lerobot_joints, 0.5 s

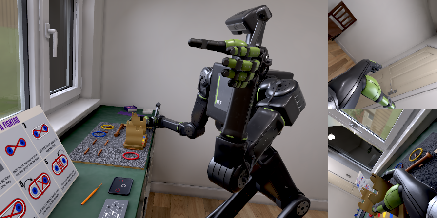R joints -3 17 69 71 103 -99 2, 303 -475 94, 41 91 11, 91 -41 -2, 78, tips 14 1 126, 24 94 126, 6 95 126, -10 43 56, -22 42 51. L joints 49 16 13 136 -20 -99 96, 455 420 518, 100 6 6, 5 -99 13, 96, tips 15 12 123, 21 -106 124, 4 -106 125, -13 -107 122, -28 -104 102. Torso joints 376. Base. Camera 690 810 515, -37 -90 -24, -93 35 10
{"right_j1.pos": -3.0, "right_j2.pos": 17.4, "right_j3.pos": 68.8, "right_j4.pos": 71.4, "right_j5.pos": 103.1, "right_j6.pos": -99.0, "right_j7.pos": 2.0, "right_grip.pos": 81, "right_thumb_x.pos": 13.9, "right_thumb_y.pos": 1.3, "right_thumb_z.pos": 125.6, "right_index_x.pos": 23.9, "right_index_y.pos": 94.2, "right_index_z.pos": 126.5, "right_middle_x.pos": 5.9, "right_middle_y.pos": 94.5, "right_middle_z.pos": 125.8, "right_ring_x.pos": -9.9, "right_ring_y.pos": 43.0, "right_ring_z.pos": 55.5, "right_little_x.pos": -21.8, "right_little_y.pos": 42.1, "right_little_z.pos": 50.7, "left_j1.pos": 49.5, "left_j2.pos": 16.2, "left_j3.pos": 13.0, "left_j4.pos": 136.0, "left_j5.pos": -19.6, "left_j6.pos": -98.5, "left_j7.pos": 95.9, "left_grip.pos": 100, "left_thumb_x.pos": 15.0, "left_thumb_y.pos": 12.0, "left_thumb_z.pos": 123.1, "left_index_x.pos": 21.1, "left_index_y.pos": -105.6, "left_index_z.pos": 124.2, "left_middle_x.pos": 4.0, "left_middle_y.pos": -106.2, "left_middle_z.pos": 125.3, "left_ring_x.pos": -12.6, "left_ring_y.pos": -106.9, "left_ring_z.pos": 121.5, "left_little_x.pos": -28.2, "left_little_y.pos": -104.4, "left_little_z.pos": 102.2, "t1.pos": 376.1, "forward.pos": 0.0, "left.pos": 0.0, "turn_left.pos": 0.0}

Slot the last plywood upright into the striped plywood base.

{"right_j1.pos": -2.9, "right_j2.pos": 17.5, "right_j3.pos": 68.8, "right_j4.pos": 71.2, "right_j5.pos": 103.0, "right_j6.pos": -98.9, "right_j7.pos": 1.9, "right_grip.pos": 90, "right_thumb_x.pos": 14.7, "right_thumb_y.pos": -3.5, "right_thumb_z.pos": 125.5, "right_index_x.pos": 23.9, "right_index_y.pos": 97.6, "right_index_z.pos": 126.5, "right_middle_x.pos": 6.3, "right_middle_y.pos": 99.4, "right_middle_z.pos": 125.9, "right_ring_x.pos": -10.1, "right_ring_y.pos": 42.5, "right_ring_z.pos": 56.1, "right_little_x.pos": -21.5, "right_little_y.pos": 42.1, "right_little_z.pos": 50.8, "left_j1.pos": 49.5, "left_j2.pos": 16.2, "left_j3.pos": 13.0, "left_j4.pos": 136.0, "left_j5.pos": -19.7, "left_j6.pos": -98.5, "left_j7.pos": 95.9, "left_grip.pos": 100, "left_thumb_x.pos": 15.0, "left_thumb_y.pos": 11.9, "left_thumb_z.pos": 123.1, "left_index_x.pos": 21.1, "left_index_y.pos": -105.6, "left_index_z.pos": 124.2, "left_middle_x.pos": 4.0, "left_middle_y.pos": -106.2, "left_middle_z.pos": 125.3, "left_ring_x.pos": -12.6, "left_ring_y.pos": -106.9, "left_ring_z.pos": 121.5, "left_little_x.pos": -28.2, "left_little_y.pos": -104.4, "left_little_z.pos": 102.2, "t1.pos": 376.1, "forward.pos": 0.0, "left.pos": 0.0, "turn_left.pos": 0.0}
